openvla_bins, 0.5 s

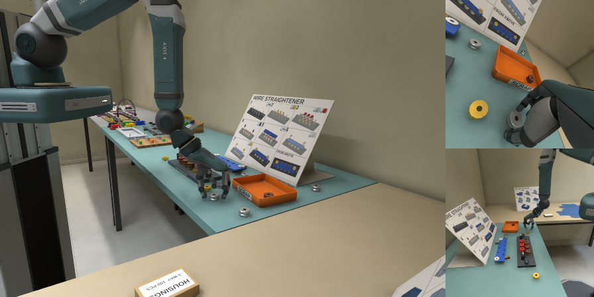R -25 127 794, 0 97 24, 100 3 -9, 24, tips 15 20 125, 15 74 126, 7 44 74. Base. Camera 331, 0 -97 -24

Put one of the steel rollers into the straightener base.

128 129 128 128 128 128 40 128 132 128 128 122 128 128 128 128 128 128 128
